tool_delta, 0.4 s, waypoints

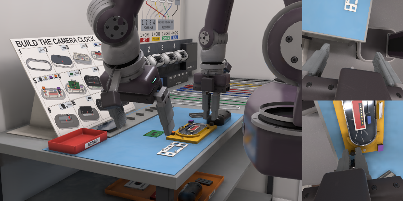R 173 266 1081, 0 100 1, -89 0 45, 14. L -14 189 708, 22 87 45, 89 1 -45, 94. Base. Camera 1089, 0 20 98, 100 0 0

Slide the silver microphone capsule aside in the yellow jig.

R613516501500500500504 L499500500
